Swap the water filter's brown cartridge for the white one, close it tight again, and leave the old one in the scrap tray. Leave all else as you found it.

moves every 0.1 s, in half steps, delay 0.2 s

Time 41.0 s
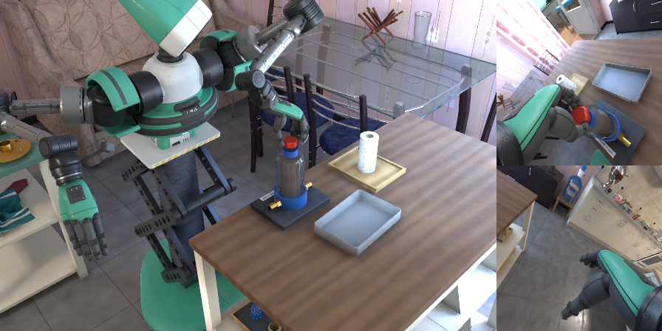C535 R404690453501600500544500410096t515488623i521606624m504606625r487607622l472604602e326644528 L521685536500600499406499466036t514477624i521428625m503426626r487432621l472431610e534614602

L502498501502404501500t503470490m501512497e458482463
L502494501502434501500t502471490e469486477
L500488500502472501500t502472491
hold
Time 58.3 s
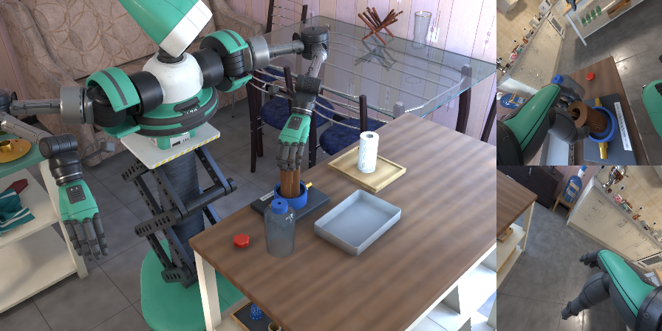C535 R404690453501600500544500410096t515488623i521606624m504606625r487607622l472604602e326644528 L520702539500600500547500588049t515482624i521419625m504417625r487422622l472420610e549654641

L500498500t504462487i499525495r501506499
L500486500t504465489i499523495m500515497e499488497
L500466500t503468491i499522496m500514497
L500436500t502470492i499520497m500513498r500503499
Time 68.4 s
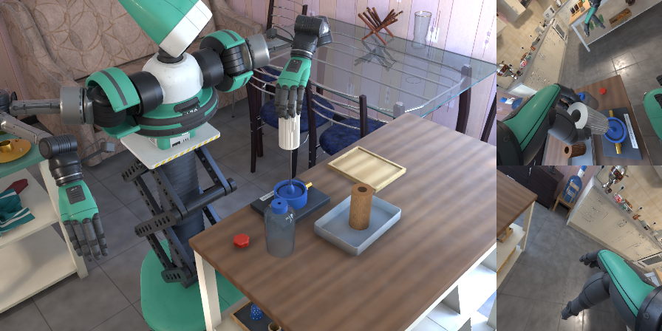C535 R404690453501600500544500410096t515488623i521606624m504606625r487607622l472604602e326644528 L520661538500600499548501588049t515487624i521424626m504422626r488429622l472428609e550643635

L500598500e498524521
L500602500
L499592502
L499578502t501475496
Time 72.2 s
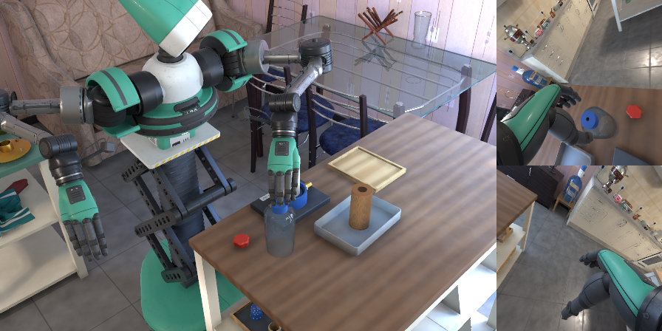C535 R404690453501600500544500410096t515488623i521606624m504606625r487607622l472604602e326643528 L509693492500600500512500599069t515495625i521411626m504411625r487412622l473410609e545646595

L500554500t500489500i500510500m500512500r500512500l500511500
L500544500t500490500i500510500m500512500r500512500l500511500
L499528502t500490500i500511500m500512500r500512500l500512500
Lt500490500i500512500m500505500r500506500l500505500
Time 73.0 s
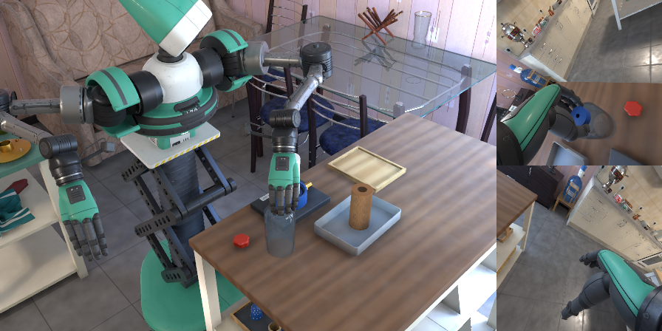C535 R404690453501600500544500410096t515488623i521606624m504606625r487607622l472604602e326643528 L509705492500600500512500599037t515479625i521428626m504426626r487430622l473428609e546650595

Lt505459484i500522493m501514496
hold
Lt504461484i499523493m501517495r500502500l500502500
hold
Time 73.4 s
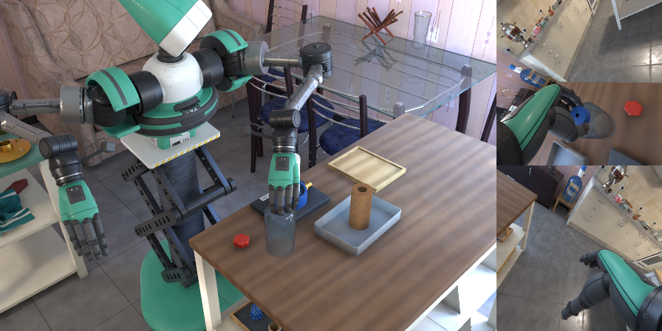C535 R404690453501600500544500410096t515488623i521606624m504606625r487607622l472604602e326643528 L509705492500600500512500599033t515476624i522430625m504427625r488433622l473431609e546650595

L500492500t503465486i498522493m500517495l500502500
L500480500t502468488i498520494m500515495
L502458505500502500500t502473491i498517496m500514496
L504438515500504500500t501476493i499515496m501513496
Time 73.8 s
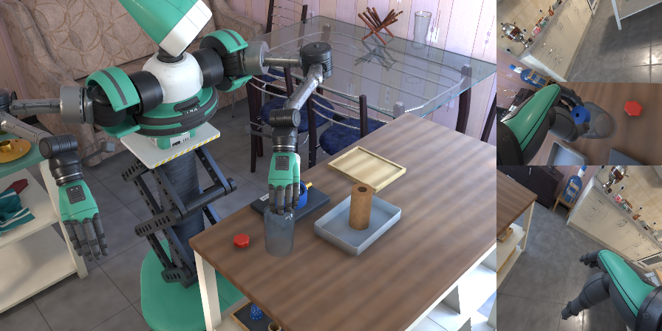C535 R404690453501600500544500410096t515488623i521606624m504606625r487607622l472604602e326643528 L509703492500600500512500599033t516476624i522430625m504427626r488435622l473434609e546650595

L505422530500508500500t501479494i499514496m501512496
L508412542500512500500t500482495i499512497m501511497e510470539
L511410550500514500500t500483496i499511498m501510497e508466542
L512412551502514501500
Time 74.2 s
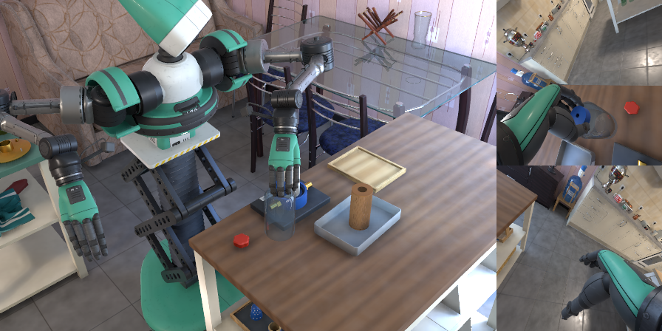C535 R404690453501600500544500410096t515488623i521606624m504606625r487607622l472604602e326643528 L510690496500600499516501599033t516477624i521430625m504428626r488435622l473434609e547646598

L511410553502514501500t500479494i499512497m501510497
L511412553502514501500t501478494
L511410553500516500500
L511410553500516500500t501476493i500513496m500511496e499476533
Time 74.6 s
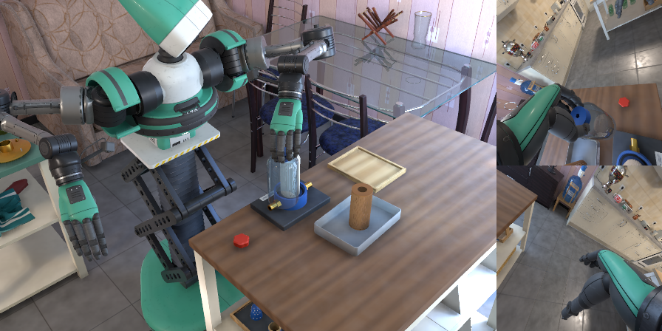C535 R404690453501600500544500410096t515488623i521606624m504606625r487607622l472604602e326644528 L513671508500600500526500597034t515478624i521431626m504428626r488435622l473434609e548641608

L513412554502514501500t501474492e498476530
L514416556502514501500e497480528
L516432566500514500500t501473492i499514496e501492538
L518456579500516500500t501472491i499515496m501512496e503504551
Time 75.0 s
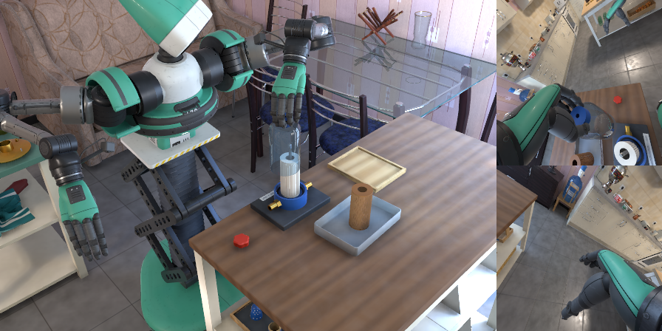C535 R404689453501600500544500410096t515488623i521606624m504606625r487607622l472604602e326643528 L516653519500600499537501593033t516478624i522431625m503428626r488435622l473434609e549636615

L520478580502514501500e504512558
L517498569503510499500t501473492i499514496e502514553
L511506546503506499500t501474492
L505504521t501475492
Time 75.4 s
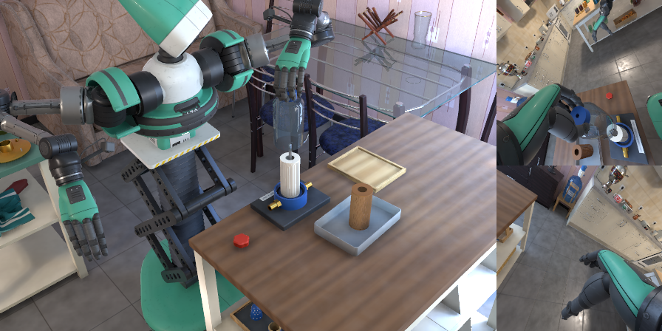C535 R404690453501600500544500410096t515488623i521606624m504606625r487607622l472604602e326644528 L519645535500600499546501589033t515477624i522431625m504428626r488435622l473434609e549637626

L501500503502502501500t501476493i499513496m501511496
Lt500477494i499512497
hold
hold
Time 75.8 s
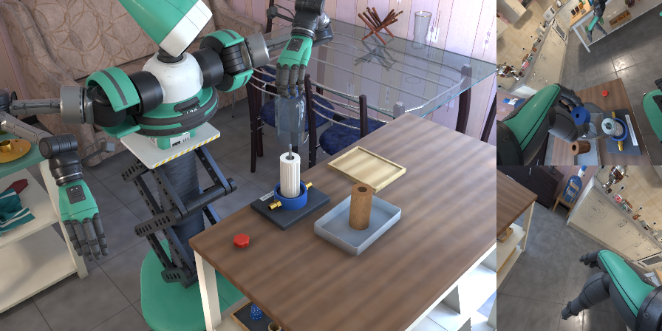C535 R404690453501600500544500410096t515488623i521606624m504606625r487607622l472604602e326643528 L520646539500600500548500588033t515477624i521431625m504428626r488435622l473434609e549638630

L499516502
L497538501
L498556499
L500566500
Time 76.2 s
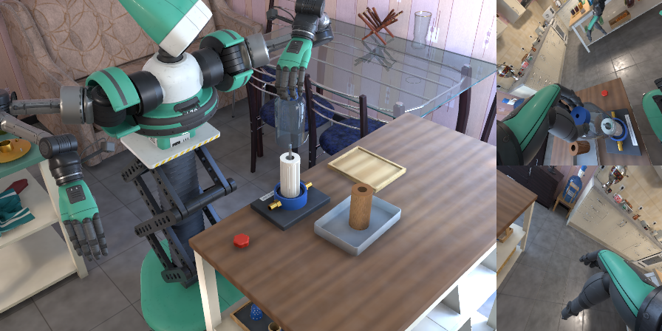C535 R404690453501600500544500410096t515488623i521606624m504606625r487607622l472604602e326643528 L520648539500600500548500588033t515478624i521431625m504428625r488435622l473434609e549639631

L500582500t501476493
L500596500e501532530
L500600500e499528529
L499592502t501474492i499514496m501512496e498526521
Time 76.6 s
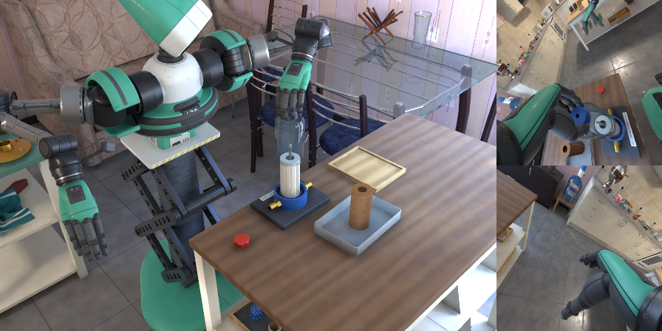C535 R404690453501600500544500410096t515488623i521606624m504606625r487607622l472604602e326643528 L520668539500600500548500588033t515478624i521431625m504428625r488435622l473434609e550647636

L499574502e498520517
L500558500
L500546500
L499536502t502474492
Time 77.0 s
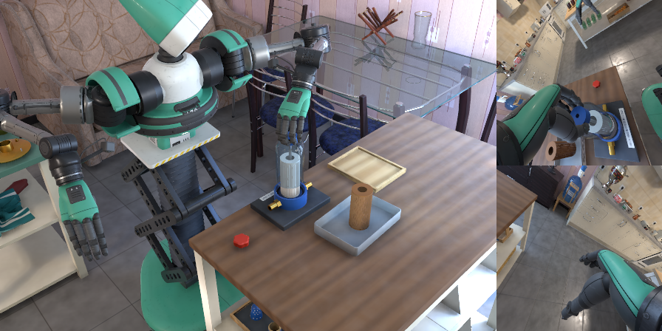C535 R404690453501600500544500410096t515488623i521606624m504606625r487607622l472604602e326643528 L520685539500600500548500588033t515477624i521431625m504428625r488435622l473434609e550651640

L499528502
L501524503
L501514503
hold
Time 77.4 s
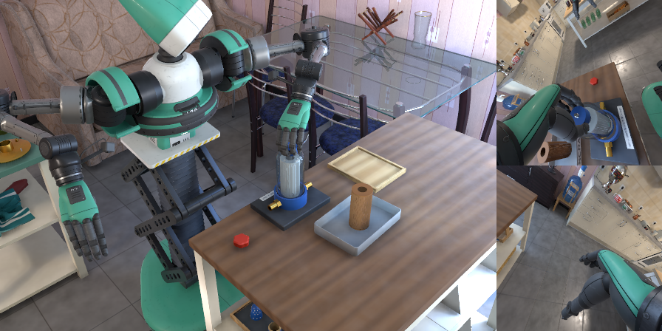C535 R404690453501600500544500410096t515488623i521606624m504606625r487607622l472604602e326643528 L520691539500600500548500588033t515477624i521431625m504428625r488435622l473434609e550653641

Lt502475493
hold
Lt502481495i499510498m500510497
L499502502500496500500t500493499i500504499m500503499
L499500502500494500500t500501500i500499500m500499500r500499500l500499500
L501498503500498500500t500501500i500499500r500498500l500498500
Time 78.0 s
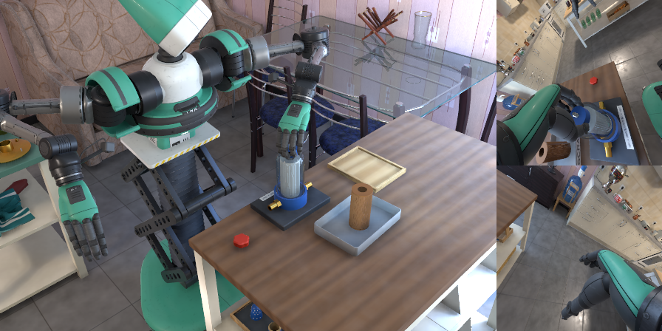C535 R404690453501600500544500410096t515488623i521606624m504606625r487607622l472604602e326643528 L520692539500600500548500588034t515477624i521430625m504428625r488435622l473434609e549654641

L502492501500504500500t500502500i500498500m500499500r500497500l500497500
L500474500t500502500i500498500m500498500r500497500l500497500
L497456496t500506500i500495500m500495500r500493500l500493500
L488456487500494500500t501510500i500490500m500490500r500484500l501487500
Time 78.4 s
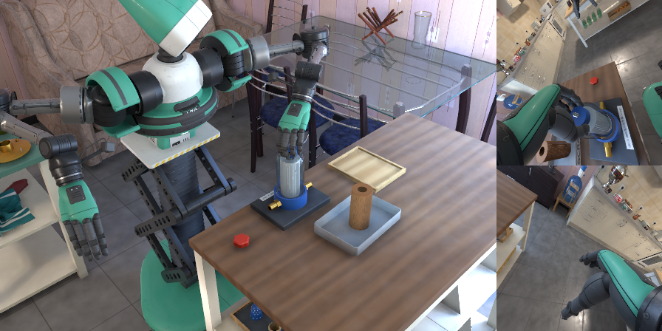C535 R404690453501600500544500410096t515488623i521606624m504606625r487607622l472604602e326643528 L520691539500600499548501588038t514480624i521428626m504425626r487433622l473431609e549653641

L480464478502488501500t501514500i500485500m500486500r500485500l500480499
L469476464502482501500t501513500i500486500m500488500r500483500l500482498
L461486453500478500500m500494500e506478449
L462502456498480499500t500504500
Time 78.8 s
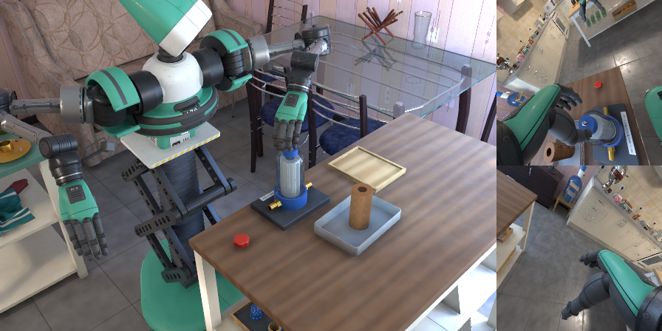C535 R404690453501600500544499410096t515488623i521606624m504606625r487607622l472604602e326643528 L516682534500600500541500591067t515493624i521413626m504411626r487415622l473411609e551650635

L467516463498482499500
L468534466500480500500l500501501
L465548462500476500500
L461560453498470499500l500501500
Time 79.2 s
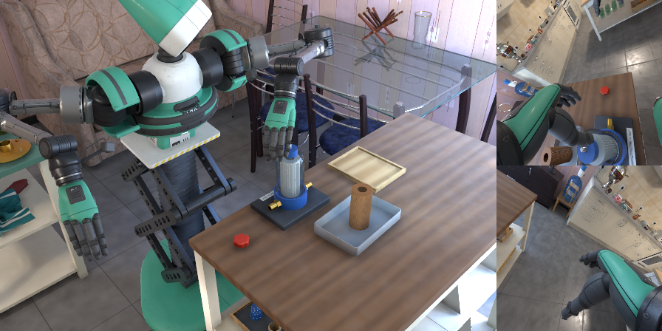C535 R404690453501600500544500410096t515488623i521606624m504606625r487607622l472604602e326643528 L508686525500600500526500596073t515497624i521409626m504409626r487409622l473407608e551648625

L456570449498468499500e493504425
L453574447500466500500
L453574447500466500500l499497499
L455574448498466499500
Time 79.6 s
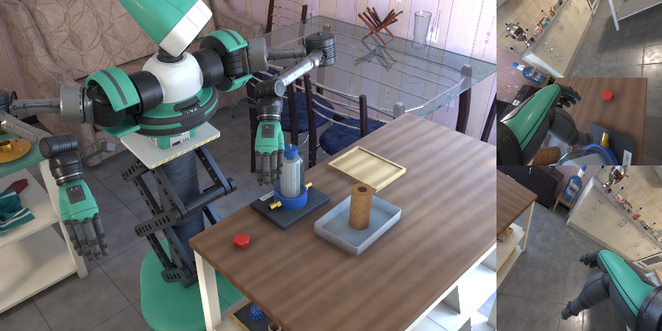C535 R404690453501600500544500410096t515488623i521606624m504606625r487607622l472604602e326643528 L500698516500600500507500600073t515497624i521409626m504409626r487409622l473411609e551649614

L455574448498466499500
L453574447498466499500
L455572448498466499500e451536410
L461566453499470497500
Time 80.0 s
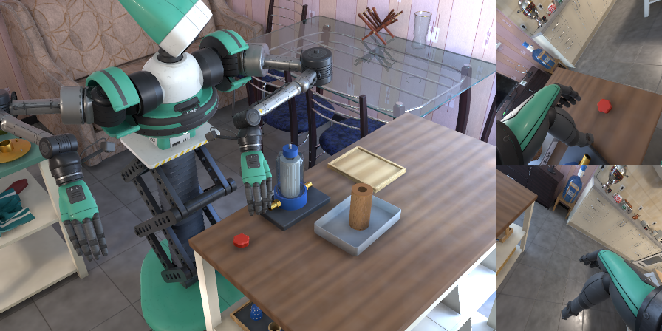C535 R404690453501600500544500410096t515488623i521606624m504606625r487607622l472604602e326643528 L489716503499600500478500598073t515497624i521409626m504409626r487409622l473409609e544656589

L469552464499476497500
L481530479498486499500
hold
hold
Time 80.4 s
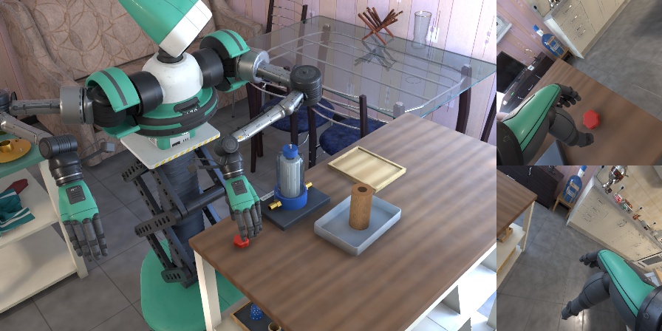C535 R404690453501600500544500410096t515488623i521606624m504606625r487607622l472604602e326643528 L482726496500600500462500593073t515497624i521409626m504409626r487409622l473409609e536662578

hold
L501524503t500497500i500502500m500502500r500502499l500503501
L501546503t500492500i500508500m500508500r500507499l500508501
L501552503t500488500i500511500m500512500r500511500l500511500
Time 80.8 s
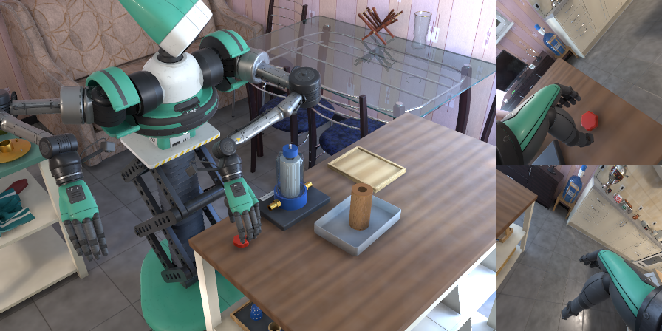C535 R404690453501600500544500410096t515488623i521606624m504606625r487607622l472604602e326643528 L482729496500600499462501592073t515497624i521409626m504410626r487409622l473410609e535664577

L499544502t500488500i500511500m500512500r500512500e495516497
L499528502t500489500i500512500m500513499r500512500
L500508500500500500500t500490500i500512500m500506499r500511500l499506499
Lt500492500i500506500m500506500r500505500l500505500
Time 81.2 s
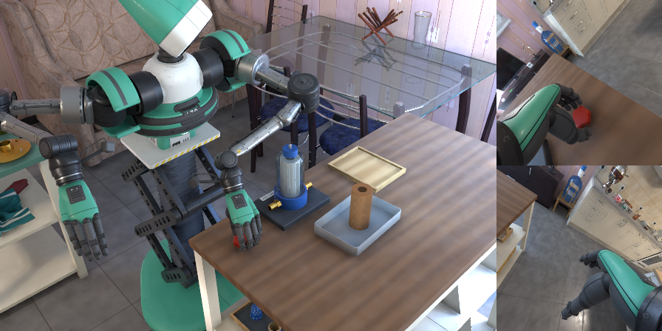C535 R404690453501600500544500410096t515488623i521606624m504606625r487607622l472604602e326643528 L482738496500600500462501592045t515483624i521423626m504424626r487423621l473422609e534668576

Lt500496499i500503499m500502499r500506500l500507500
Lt502480495i499511497m500507498l500505500
Lt503465487i499519494m500511496
L500496500t504460484i499521493m501513496
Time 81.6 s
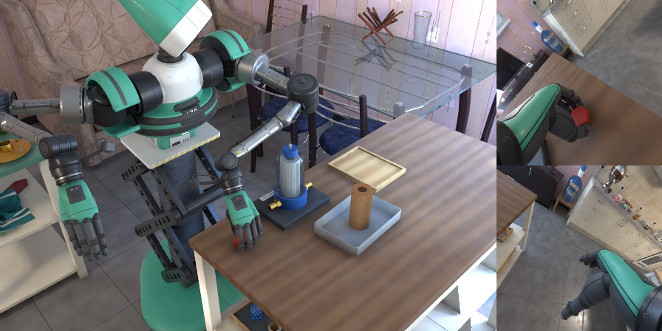C535 R404690453501600500544500410096t515488623i521606624m504606625r487607622l472604602e326643528 L482738496500600500462500592038t515480625i521428625m504427625r487431622l472428609e534668576

L500484500t504460484i499524492m501516495r500501500l500501500
L501468503500498500500i499525492r500503500l500503500
L508450511500494500500t503463486i499524493
L518436518500486500500t502467488i499521494m501515495
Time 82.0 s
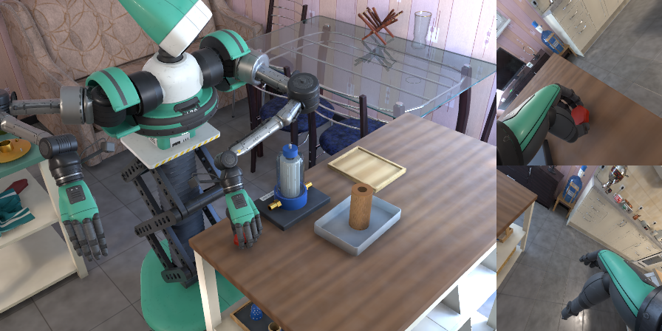C535 R404690453501600500544500410096t515488623i521606624m504606625r487607622l472604602e326643528 L482736496500600500461500592034t516477624i521428625m504427625r487433621l472431609e534667576

L530428533500474500500t502472490i499518495m501514496e520464522
L540422545500466500500t501476493i500516496m501511497e522460527
L544420549500464500500t501479494i500514497e526462533
L546422550502462501500t501481495i500513497m500510497e522464531
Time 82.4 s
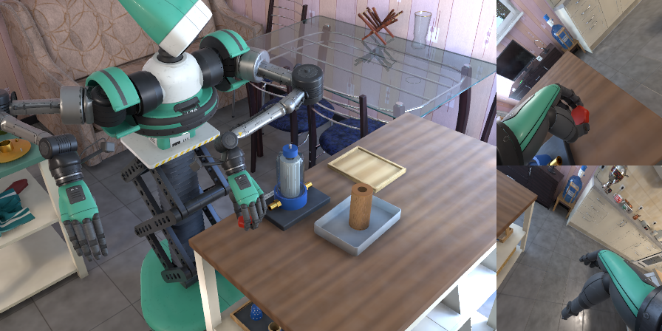C535 R404690453501600500544500410096t515488623i521606624m504606625r487607622l472604602e326643528 L487722501500600499449501586035t515477624i521429625m504427625r487435622l472433609e537662580

L546422550503462499500t501482496i499512498e519464530
L546418550503462499500t501483496i499511498e516464530
L546418550502462501500t501479494i499513497e511462530
L546420550502462501500t501478494e511450535
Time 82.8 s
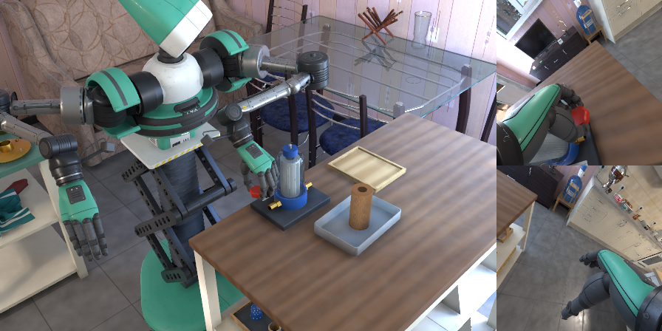C535 R404690453501600500544500410096t515488623i521606624m504606625r487607622l472604602e326644528 L498703513500600499425501566035t515479624i521430626m503428625r487435621l472433609e543652589

L546424550503464499500t501477494e505428538
L543430548503466499500t502474493i499515496m501511497e501416543
Re501502498 L536444540500472500500t502473492e495426540
L530458533500476500500e494444535
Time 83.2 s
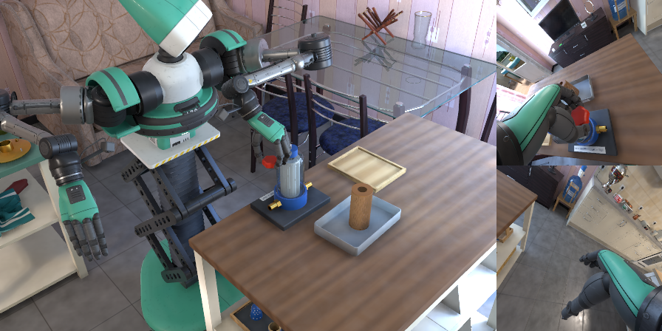C535 R404690453501600500544500410096t515488623i521606624m504606625r487607622l472604602e326643528 L507689523500600500412500547035t515479624i521430626m503428625r487435621l472433609e545643595

L536462536503476499500t502474493e494452539
L542454541503472499500e491444549
L544460547502472501500t502476493i499514496e490448555
L538466544500476500500t502477494i499513497m501510497e489456553
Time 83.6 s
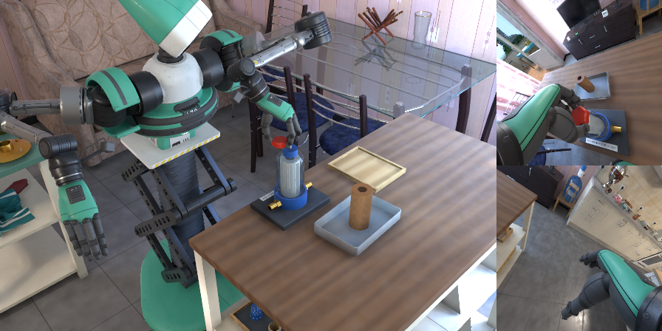C535 R404690453501600500544500410096t515488623i521606624m504606625r487607622l472604602e326644528 L516678532500600500403500526035t515479624i521430626m504428626r487435621l472433609e543627607

L522482527500486500500e493476532
L507494508t502478494i500512497
Lt502479495
hold
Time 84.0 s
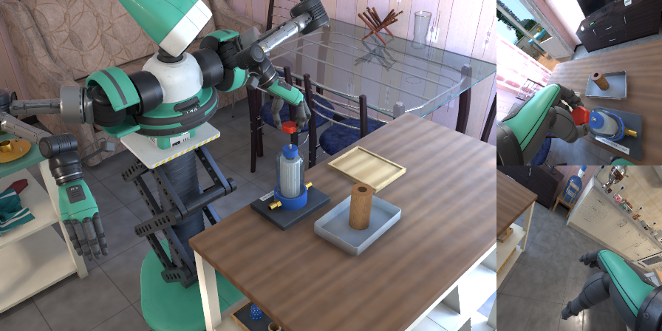C535 R404690453501600500544500410096t515488623i521606624m504606625r487607622l472604602e326644528 L521674538500600499401500515035t515479624i521430626m504428626r487435621l472433609e542621614

hold
hold
L499516497
L497534492
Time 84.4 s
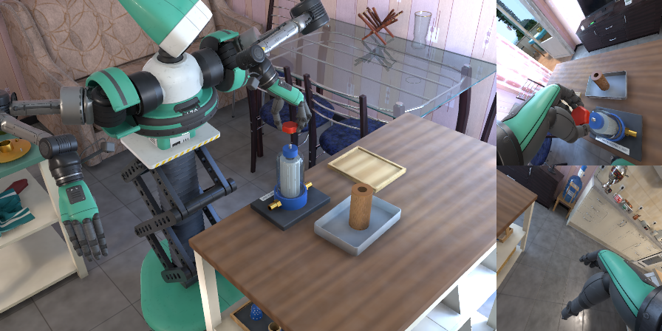C535 R404690453501600500544500410096t515488623i521606624m504606625r487607622l472604602e326644528 L521673538500600500401500515035t515479624i522430625m504428625r487435621l472433609e542621614

L499538493t502478494
L500532496
L501526498
L500520500t502475493i499513496
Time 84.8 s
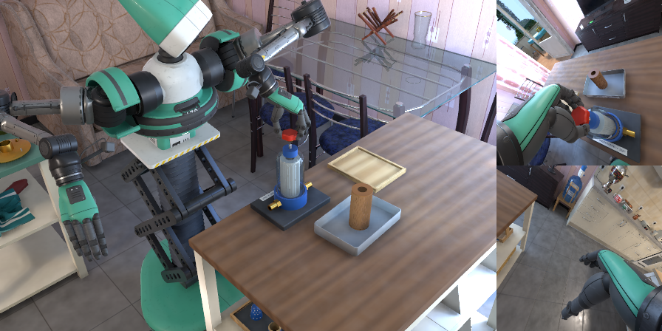C535 R404690453501600500544500410096t515488623i521606624m504606625r487607622l472604602e326644528 L521681537500600500401500515035t515479624i522430625m504428625r487435621l472433609e543623612

Li499514496m500511497
hold
Lt502474493
hold
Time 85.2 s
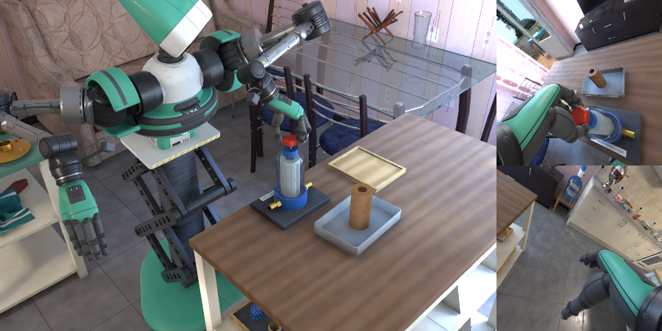C535 R404690453501600500544500410096t515488623i521606624m504606625r487607622l472604602e326644528 L521683536500600500401500515035t515479624i521430625m504428626r487435621l472433609e543624611

L499500502
L499508502
L500516500t502476494i499513497m501510497
L500512500
hold
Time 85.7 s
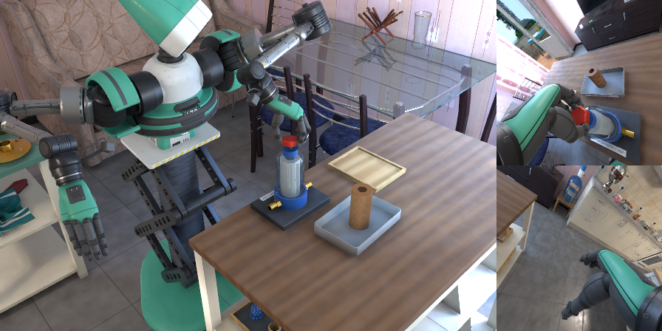C535 R404690453501600500544500410096t515488623i521606624m504606625r487607622l472604602e326644528 L521685537500600500401500515035t515479624i521430625m504428626r487435621l472433609e543625611

hold
L497504501502512501500
L496504503502528501500e505502525
L496504504500558500500
L496504504500586500500t502478494
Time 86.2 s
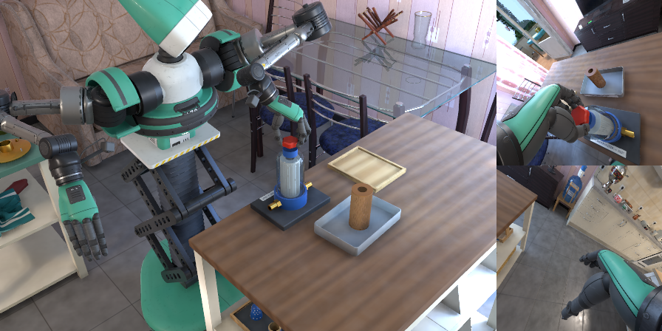C535 R404690453501600500544500410096t515488623i521606624m504606625r487607622l472604602e326644528 L521685536500600500402500518035t515478624i521429625m504428625r487435621l472433609e544625611

L496504507502598501500e520544602
L496504507501600503500e512550600
L496504507499600502500e505554592
L496504507499602502500t500477494e501554577
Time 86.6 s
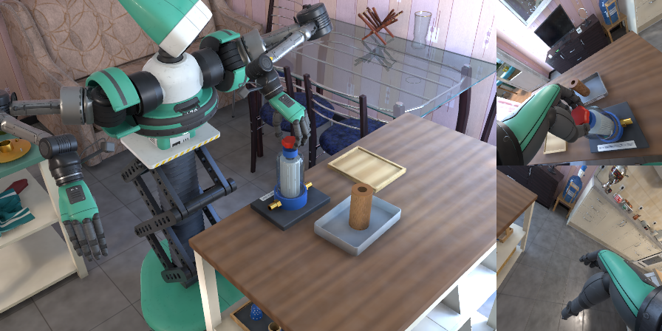C535 R404690453501600500544500410096t515488623i521606624m504606625r487607622l472604602e326644528 L520685537500600501432500573035t517478624i521429626m504427625r487435621l472433609e548633632

L499504506499600502500e498542553
L501504507499596502500
L501504507499596502500
L502504505499596502500
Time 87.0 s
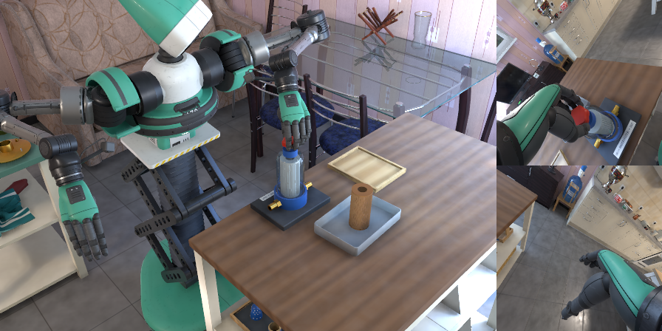C535 R404690453501600500544500410096t515488623i521606624m504606625r487607622l472604602e326644528 L520685538500600501490499599035t516478624i521429626m504427625r487435621l472433609e548640642

L504504504500598500500
L504504504500600500500e508504448
L504504504502600501500
L505504503502600501500
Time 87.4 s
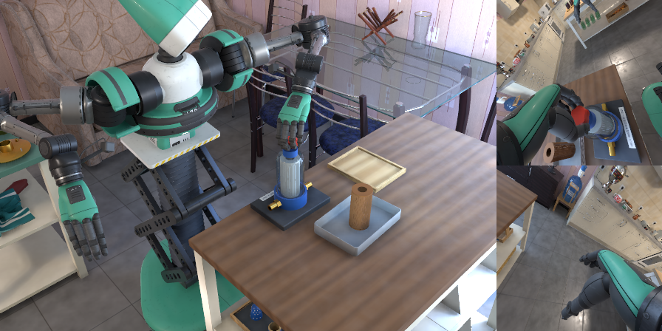C535 R404690453501600500544500410096t515488623i521606624m504606625r487607622l472604602e326644528 L520685539501600500557500582035t516478624i521429626m504427626r487435621l472433609e549644640

L506504501502602501500e505500415
L506504501500602500500
L507504499500600500500e492496409
L507504499502600501500
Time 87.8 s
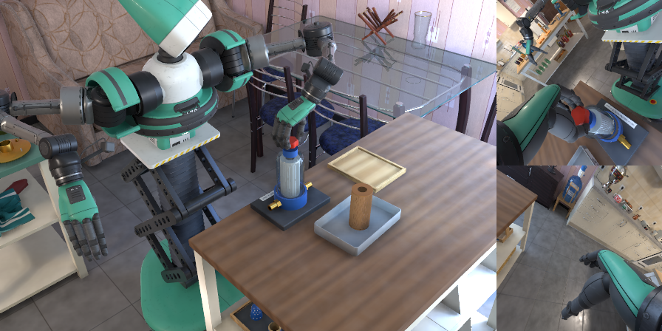C535 R404690453501600500544500410096t515488623i521606624m504606625r487607622l472604602e326644528 L521685539500600500597500522035t516478624i521429626m504427625r487435621l472433609e551644624

L505504498503600499500
L506504496501602498500e478492424
L504504496501602498500t500477493i499515496m501512496e471464434
Re502498501 L503504495501600498500e460426446
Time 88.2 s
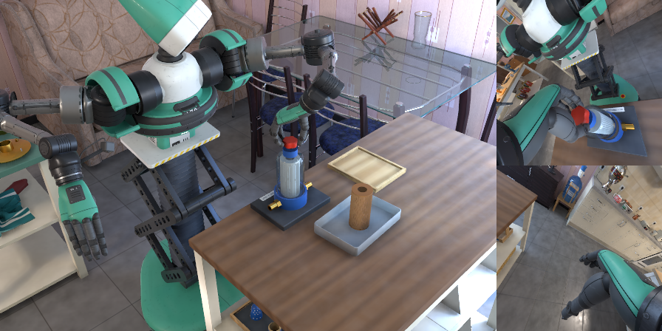C535 R404690453501600500544499410096t515488623i521606624m504606625r487607622l472604602e326643528 L522685539499600499587500451035t516478624i521429626m504427625r487435621l472433609e549644605

L503504495501600498500e453412456
L503502495501598498500t500474493i499516496e456426471
L502502496501568498500t501471491i500517495e471454483
L501502498500528500500m500512496
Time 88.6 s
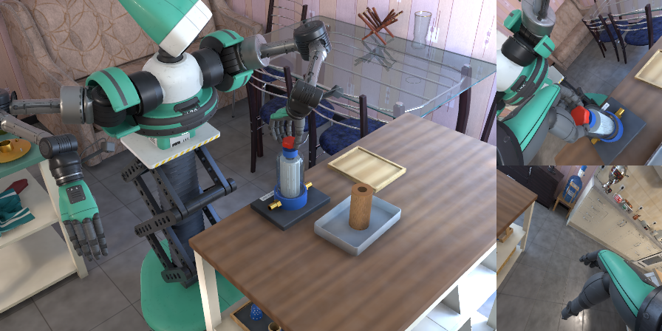C535 R404690453501600500544500410096t515488623i521606624m504606625r487607622l472604602e326643528 L522685538500600500522500403035t515478624i521429625m504428625r487435621l472433609e539628592

Li499516496
Lt501472492
Lt501476494i499513497m501510497
L500500500500498500500t500490498i500506499m501504499
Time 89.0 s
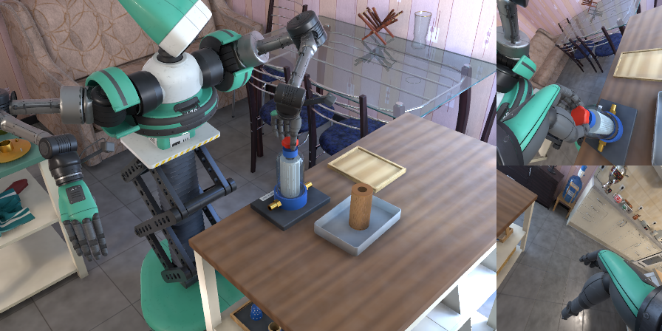C535 R404690453501600500544500410096t515488623i521606624m504606625r487607622l472604602e326643528 L523685538500600500501500400035t515478624i521430625m504428625r487435621l472433609e537626592

L501498498500494500500t501500500i501500500m500499500
L500498500500488500500t500501500i500499500r500499500l500499500
L499498502500476500500t500502500i500499500m500499500r500497500l500497500
L498498504500446500500t500502500i500498500m500498500r500497500l500496500e505498512
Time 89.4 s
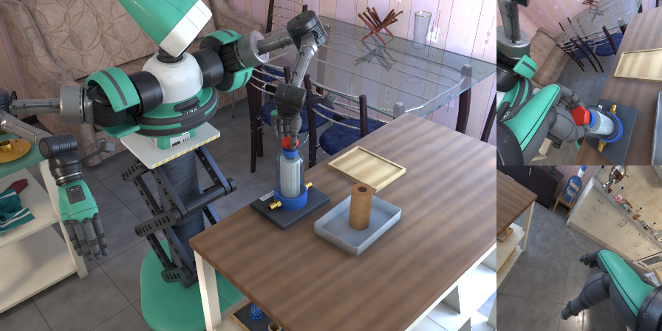C535 R404690453501600500544500410096t515488623i521606624m504606625r487607622l472604602e326643528 L523685538500600500504500400038t515480624i522428626m504426625r487435622l472433609e538626592

L498500504500412500500t501504500i500495500m500496500r500494500l500494500
L498500504500394500500t501508500i500491500m500492500r500488500l500486500e521504542
L500500504499390502500t500506500i499493500m500494500r500487500l501489500
L498498504499390502500m500497500r500490500l501492500
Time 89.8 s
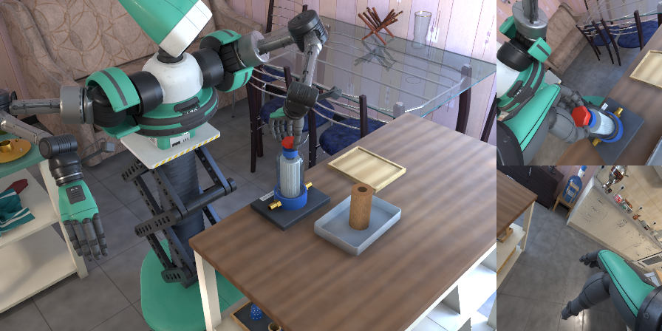C535 R404690453501600500544500410096t515488623i521606624m504606625r487607622l472604602e326643528 L522685538500600500550500414045t515483624i522425626m504423625r487430622l472428609e540627597

L496498504499390502500l500497500e537534586
L496498504500388500500e535544599
L496498503500388500500t500499500
L497498501499390502500t500499500
